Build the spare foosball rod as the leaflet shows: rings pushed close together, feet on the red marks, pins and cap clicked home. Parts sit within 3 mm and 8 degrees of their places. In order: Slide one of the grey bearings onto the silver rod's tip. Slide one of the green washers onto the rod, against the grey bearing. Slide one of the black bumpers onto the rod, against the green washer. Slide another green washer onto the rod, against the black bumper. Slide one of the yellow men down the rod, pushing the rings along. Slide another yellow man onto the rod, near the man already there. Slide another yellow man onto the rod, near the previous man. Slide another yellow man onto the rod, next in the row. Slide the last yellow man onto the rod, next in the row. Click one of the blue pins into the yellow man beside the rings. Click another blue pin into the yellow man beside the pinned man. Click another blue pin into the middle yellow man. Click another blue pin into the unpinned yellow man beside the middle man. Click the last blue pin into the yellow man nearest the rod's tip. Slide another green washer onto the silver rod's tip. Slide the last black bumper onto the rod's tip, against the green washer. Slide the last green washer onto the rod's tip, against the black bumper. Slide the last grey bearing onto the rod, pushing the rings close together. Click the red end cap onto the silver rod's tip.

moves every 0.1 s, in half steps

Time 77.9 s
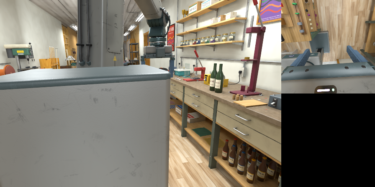C514 R516524418500600500598500520110e482444341

hold
B495500500
B483500500
B467500500
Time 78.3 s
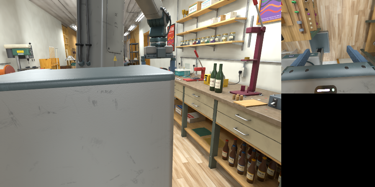C514 R517524415500600499598500520110e482444338

B454500500
B447500500
B447500500
B453500500
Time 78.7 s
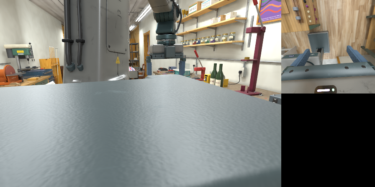C514 R521524394500600500598500520110e486444317

B464500500
B478500500
B493500499
B501500493
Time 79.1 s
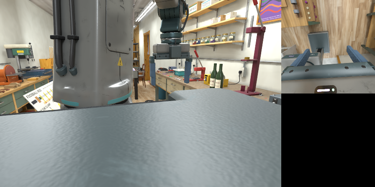C514 R523524384500600500598500519110e489444306

B502500484
B500500474
R503498496 B500500465
B500500457
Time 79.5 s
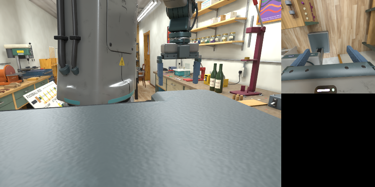C514 R529524381500600500599500513110e490444306

B500500450
B500500444
R500500498 B500500438
B500500432
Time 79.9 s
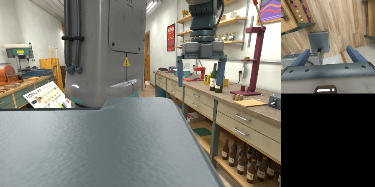C514 R546524371500600500600500494110e492444305

B500500427
R502500498 B500500423
B500500420
B500500418
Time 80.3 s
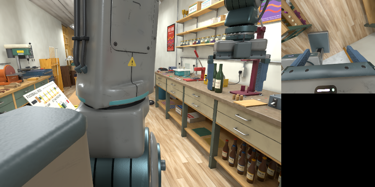C514 R564524355500600500596500471110e496444303

B500500417
B500500417
B500500418
B500500420
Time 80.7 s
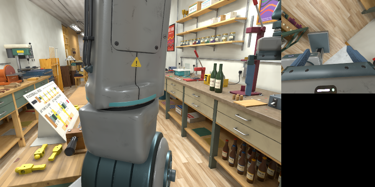C514 R576524336500600500587500451110e499444300

B500500423
B500500427
B500500432
B500500438
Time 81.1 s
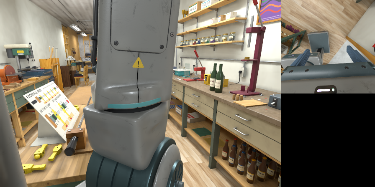C514 R584524315500600500574500433110e501444297

B500500444
R500500502 B500500451
B500500459
B500500467
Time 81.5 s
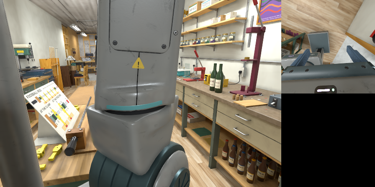C514 R587524298500600500562500421110e502444294

B500500476
B500500484
R500500502
B502500500
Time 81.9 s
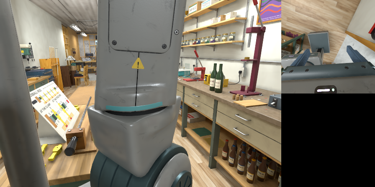C514 R587524294500600500559500419110e502444293

B506500505
B511500509
B517500513
B522500517
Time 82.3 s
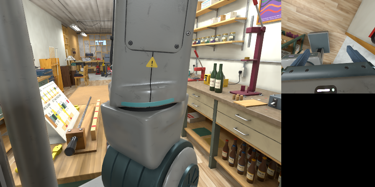C514 R591524299500600500560500420110e506444296

B527500520
B532500523
B536501526
R502500502 B541501530
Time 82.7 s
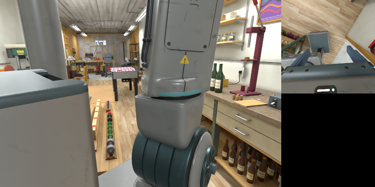C514 R602524317500600500566500425110e516444306

B545501532
B549501533
B553502537
B557502540
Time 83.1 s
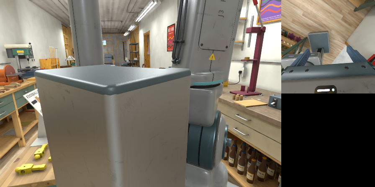C514 R616524343500600500574500433110e531444322

B560502542
R500500502 B563503543
B565503546
B568503547
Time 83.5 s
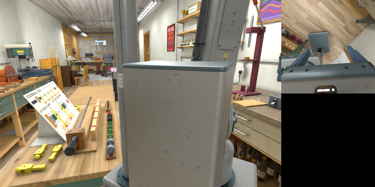C514 R629524378500600500582500443110e547444345

B570503547
B571503549
B572504550
B574504552
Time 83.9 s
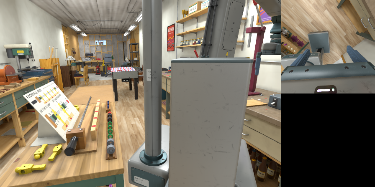C514 R637524419500600500590500457110e562444374

B575504551
B574504549
B574504550
B573504550
